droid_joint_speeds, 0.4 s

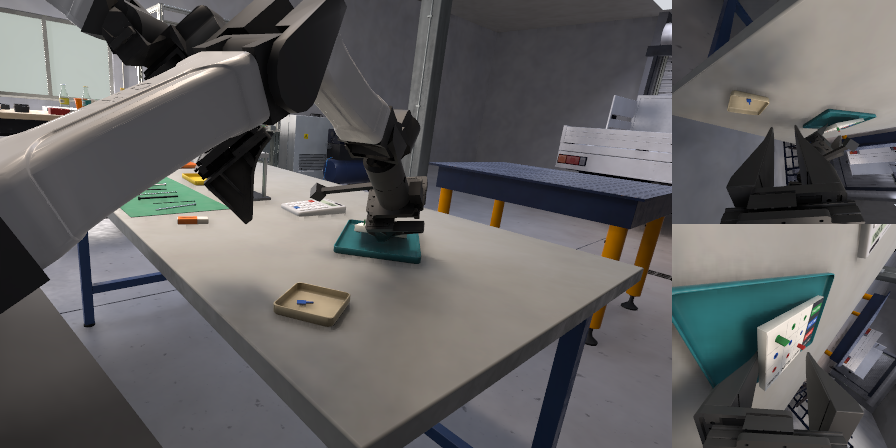R joints 12 65 51 17 90 75, 714 -117 47, 72 15 -68, 59 38 71, 60. L joints 54 32 88 20 105 16, 397 -107 106, 58 -36 -73, 54 84 1, 28. Camera 84 -553 241, 73 64 -26, 68 -73 9

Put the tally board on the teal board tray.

[-0.01, -0.17, 0.43, -0.25, -0.01, -0.01, 0.20, 0.00, 0.00, 0.00, 0.00, 0.00, 0.00, 0.63]
